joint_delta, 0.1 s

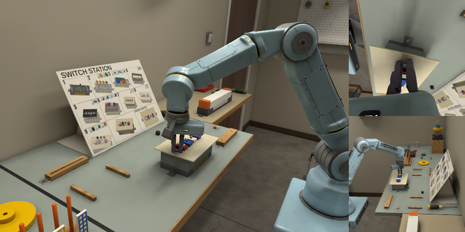R joints -31 28 7 92 -23 72 80, 482 307 80, 0 0 -100, 87 50 0, 10. Torso joints 404. Camera 125 903 437, 49 -80 -34, -84 -54 5

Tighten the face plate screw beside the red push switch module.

R500500500499499504497490
